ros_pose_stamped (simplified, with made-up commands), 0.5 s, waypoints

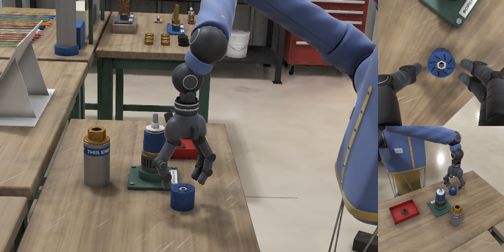R 613 266 81, 0 0 -100, -79 -61 0, 71, tips 0 -48 177, 15 46 178, -15 46 178. Camera 491 1727 750, 7 -94 -34, -99 -9 5
pose: {position: {x: 0.6126, y: 0.2660, z: 0.0812}, orientation: {x: 0.898, y: -0.440, z: -0.001, w: 0.002}}
gripper: {position: 0.0712}
thumb: {thumb_x: 0.0000, thumb_y: -0.0478, thumb_z: 0.1766}
index: {index_x: 0.0152, index_y: 0.0458, index_z: 0.1779}
middle: {middle_x: -0.0152, middle_y: 0.0461, middle_z: 0.1780}

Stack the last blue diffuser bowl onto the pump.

pose: {position: {x: 0.6141, y: 0.2655, z: 0.0445}, orientation: {x: 0.898, y: -0.440, z: -0.001, w: 0.002}}
gripper: {position: 0.0715}
thumb: {thumb_x: 0.0000, thumb_y: -0.0481, thumb_z: 0.1766}
index: {index_x: 0.0152, index_y: 0.0462, index_z: 0.1779}
middle: {middle_x: -0.0152, middle_y: 0.0470, middle_z: 0.1780}
